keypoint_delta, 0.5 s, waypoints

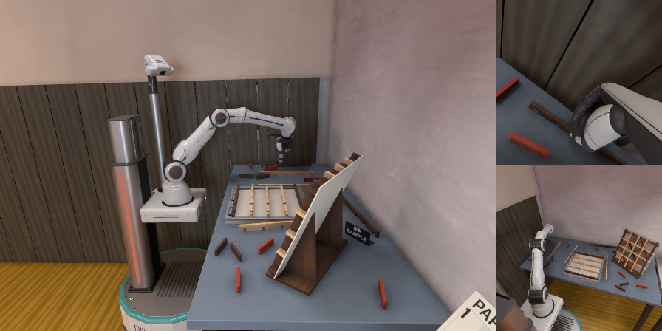R 199 503 1758, 0 100 7, -1 -7 100, 13, tips 21 49 176, 34 83 178, 9 83 178, -14 57 93, -30 56 85. Base. Camera 554, -1 29 96, 100 3 0

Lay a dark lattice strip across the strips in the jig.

R500523500500499504500500495t500501500m500500500r500500500l500500500 B500500500
